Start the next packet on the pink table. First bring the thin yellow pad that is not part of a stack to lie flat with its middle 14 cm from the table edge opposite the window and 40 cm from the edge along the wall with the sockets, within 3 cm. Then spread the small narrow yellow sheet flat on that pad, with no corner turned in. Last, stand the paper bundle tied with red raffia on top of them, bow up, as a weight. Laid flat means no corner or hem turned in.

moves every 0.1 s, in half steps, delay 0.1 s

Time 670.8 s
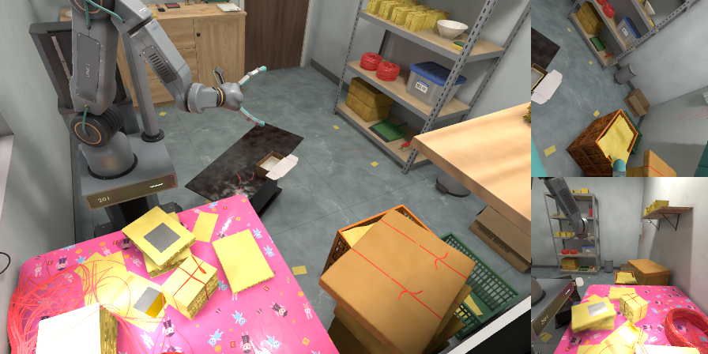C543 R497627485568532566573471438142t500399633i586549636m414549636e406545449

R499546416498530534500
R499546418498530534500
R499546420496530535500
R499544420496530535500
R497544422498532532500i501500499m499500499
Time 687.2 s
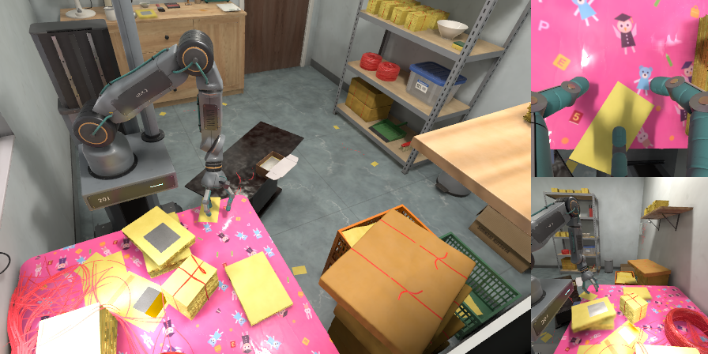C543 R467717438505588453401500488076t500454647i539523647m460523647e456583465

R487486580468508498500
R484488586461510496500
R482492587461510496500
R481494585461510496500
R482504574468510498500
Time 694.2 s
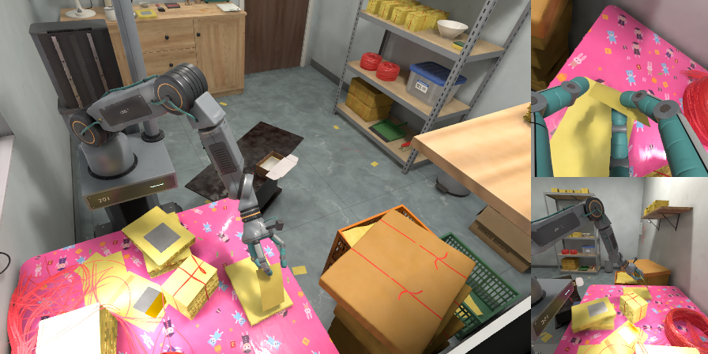C543 R515696364537562431412500453026t500454647i508504647m492504647e454589422

R462586571
R463588565
R466584556
R475568543
R482552532
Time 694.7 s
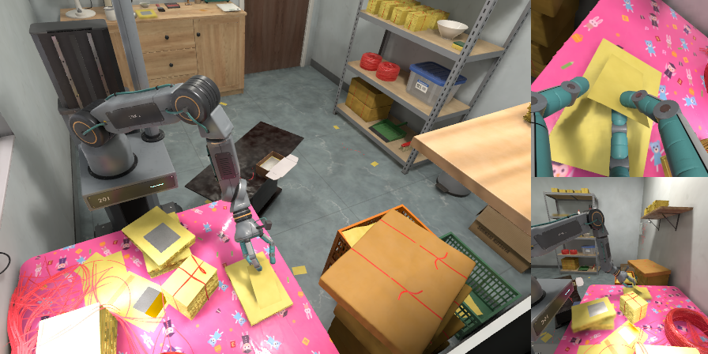C543 R509713377537562430412500453026t500454647i508504647m492504647e461598427

R488530519
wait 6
R498498500
hold
hold
R500494498509500505500t500507499i529517498m470518498
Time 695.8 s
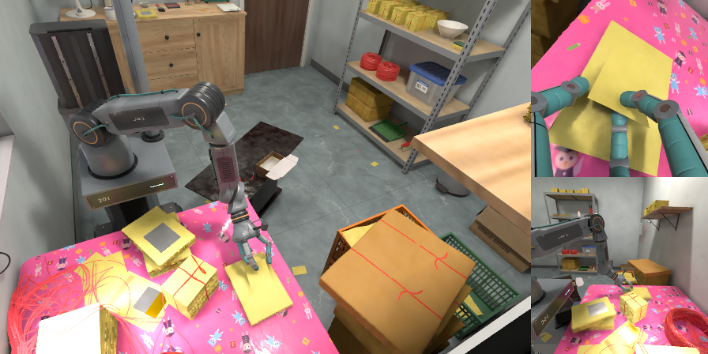C543 R507719380537562431412500453026t500454647i508504647m492504647e464604429

R500490496517500510500t500499500i540524496m460524496
R501486494526500513500i532519498m467519498
R499486494532500517500t500496500i514508499m483509499
R499490494534500518500i501501501m488505502
R500488496536500518500m490503502
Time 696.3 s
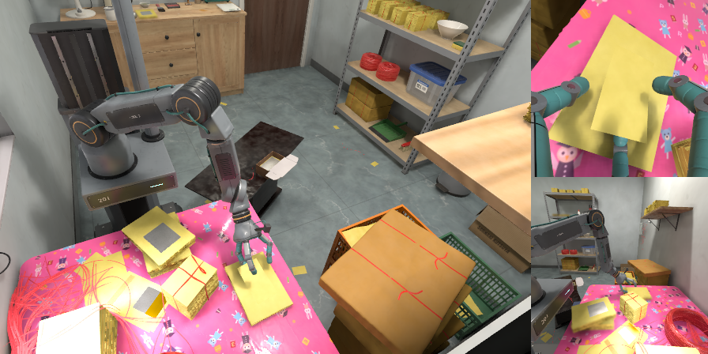C543 R507717380533571438412500453075t500454647i542524645m465522645e461598426

R500488500534500518500i498499501
R499486506532500515500m494502501
R495476513525500511500m500500501
R492468517521498508500m504498500
R491472513m505498500
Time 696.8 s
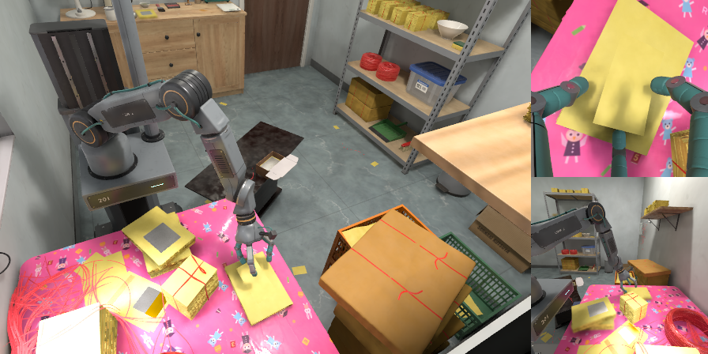C543 R506715381522588457411500453080t500454647i540523647m455525647e455591422

R495484509506500503500
hold
R498496500500500502500
hold
hold
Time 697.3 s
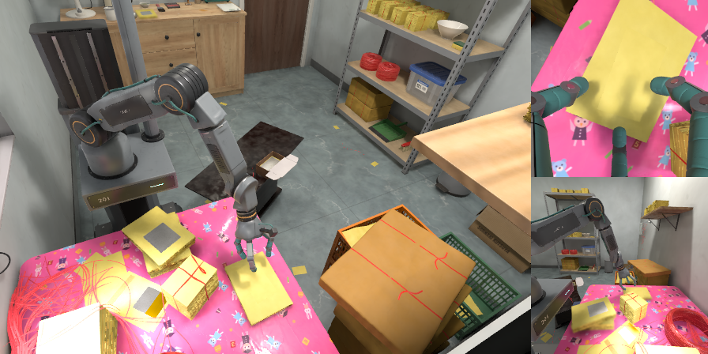C543 R506712382521590461412500453077t500454647i540523647m459523647e454589422

R498498500
R496486500498496502500t500488500i511506500m490506500
R492464497492492505500t500477500i521512500m480512500
R483438494487486512500t500466500i530517500m471517500
R475420491484480516500t500468496i529517495m472516495
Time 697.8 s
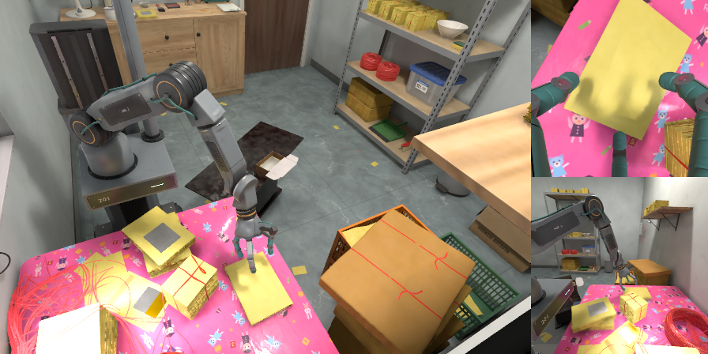C543 R505708382520589459414496450119t500432647i558534648m442534648e453586423

R464412488483476524500i519511495m481511495
R456416485483474530500t500493497
R447426480486474534500t500498499m496502498
R439438475488476538500t500498499
R432450471492478539500
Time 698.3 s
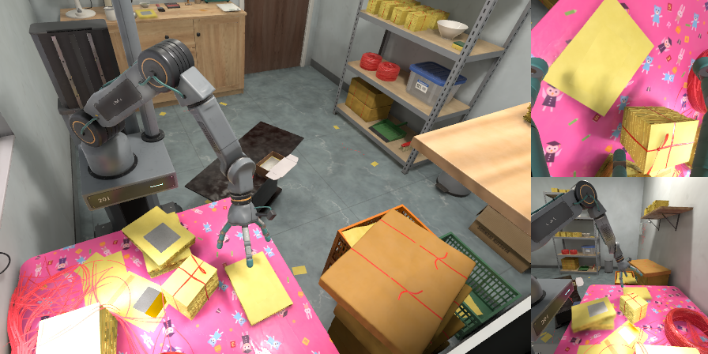C543 R497693379512587453425476438142t500413644i577544643m423544643e446576426

R426462470495480543500
R422474469501480544500
R420484465505482544500
R417490463509486541500
R417496463510490539500
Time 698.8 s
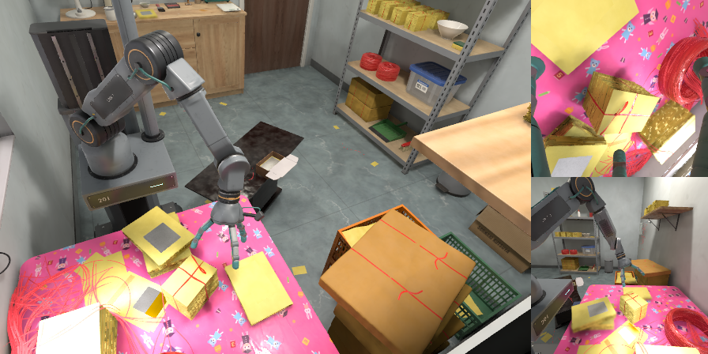C543 R480687372491587452447455428142t500411643i577544643m423544643e440571423

R420502465512494533500
R428504470511500525500
R445504476508502515500
R466500488
R485500494500502504500
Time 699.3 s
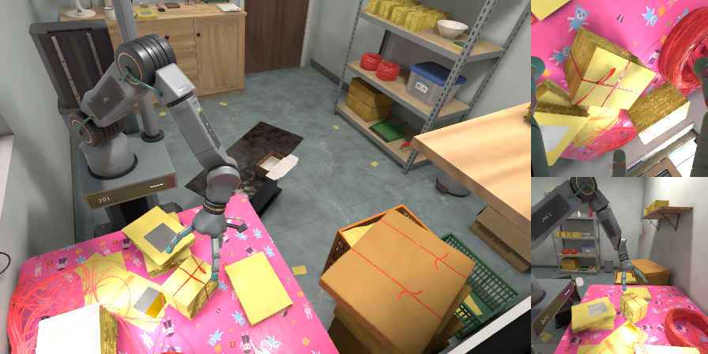C543 R466688366477588458456452424142t500411643i577544643m423544643e437571417

hold
hold
R498498500
R498500502t500508504i494497504m506497504
R496518504t500514504i489494504m511494504
R497540506i489493503m511494503
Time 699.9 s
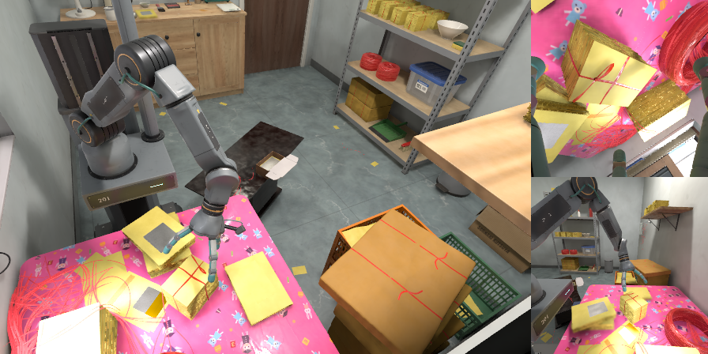C543 R466688366476587458456451424142t500412643i576544643m424544643e438572417

R495568509i490494501m510494501
R497584508t500501500i490494500m511494500
R497590506i490494500m510494500
R498586504t500504500i490494500m510494500
R498574502t500510500i490494500m510494500
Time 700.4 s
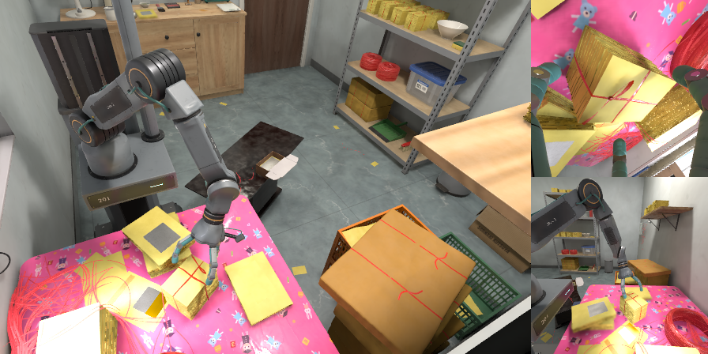C543 R465701367475587458456451424125t500424647i559534647m441534647e444579414

R498556502t500511500i490494500m510494500
R498542498t500510500i496498500m503495502
Rt500509500i499501500
Rt500508500
Rt500508500m503500501
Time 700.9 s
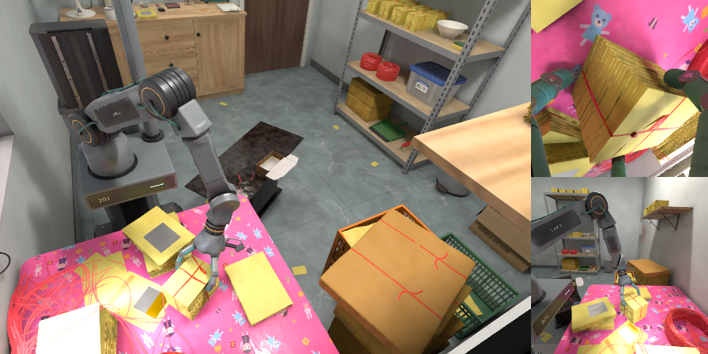C543 R465712367475587458456451425111t500438647i554530646m441532646e449587412

Rt500497500i495498501m506498501
R500498500t500504500i483490500m518491501
Rt500514500i470483497m532483499
Rt500525497i461478492m541478495
Rt500520498
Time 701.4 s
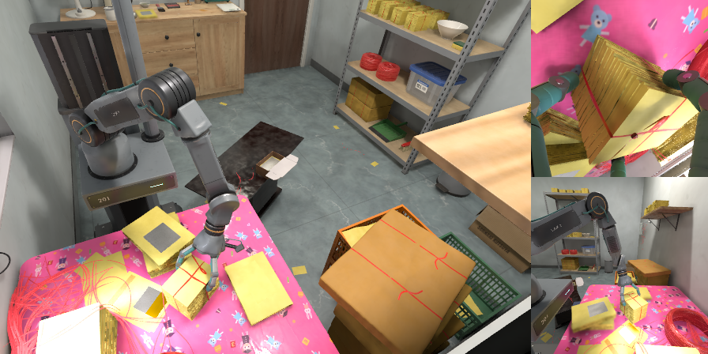C543 R465712367476587458456451425102t500447647i552527646m443529646e448587412

Rt500510499
R498494500t500505500i466488495m536488497
R498478500t500497500i476493498m526493499
R502460502500494500500t500492501i482497500m520497501
R506444501500486500500t500490500i486502500m514502501
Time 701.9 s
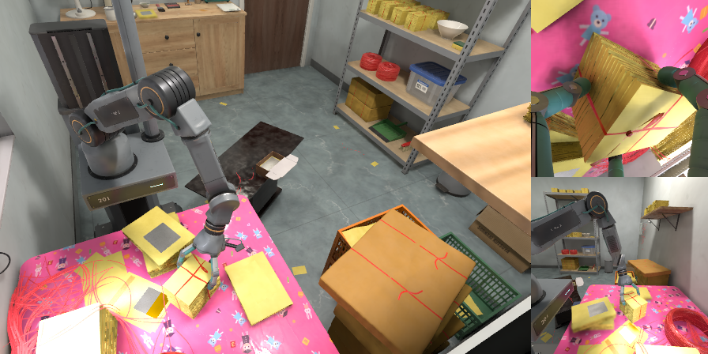C543 R465710367476587458456452424094t500454647i553521646m443524647e447585412

R517440504500476500500t500490500i490505500m510504501
R529442507500468500500t500495500m510503501
R539452510500460500500t500504500i480496499m521495500
R544466511500456500500t500517499i467487496m534486497
R546476511500454500500t500521498i462483493m540483495
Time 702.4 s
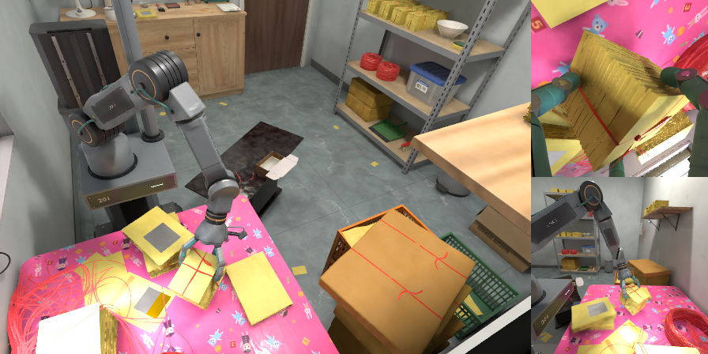C543 R471700368484588454472452417100t500447647i553524646m443526647e443577417

R548484511500454500500i461486492m541485494
R548490511498454498500t500509499i464491494m537490496
R548494511498454498500t500501500i472498498m528496499
R546496511498454498500t500495500i479502499m521500500
R548494511500454500500t500492500i483505500m516504500
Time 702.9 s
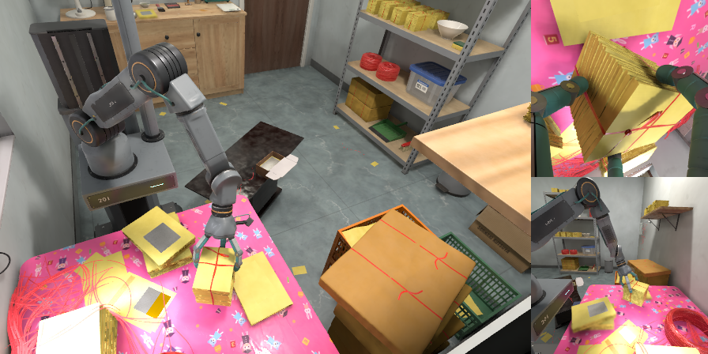C543 R481698370500588452500452412094t500453647i553521647m444524647e443576419

R548494511500454500500t500489500i487507500m513505500
R551494510500454500500t500495500i483503500m517502500
R553498510500454498500t500509500i475492498m526491500
R555502510500456498500t500522498i463483493m539483495
R555506510500462498500t500521497i462483492m540482494
